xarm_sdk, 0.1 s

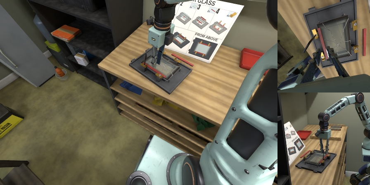R 406 315 979, 1 -1 -100, 97 -23 1, 27. Base. Head 30 58. Camera -22 170 1392, 46 27 -85, 51 -86 0
arm.set_servo_cartesian([406.3, 314.6, 978.9, 179.4, 0.6, 77.0])
arm.set_gripper_position(168)
base.move(0.0, 0.0, 0.0)
head.move(30.4, 58.1)

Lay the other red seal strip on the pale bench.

arm.set_servo_cartesian([407.2, 315.1, 967.9, 180.0, 0.5, 77.0])
base.move(0.0, -0.1, 0.0)
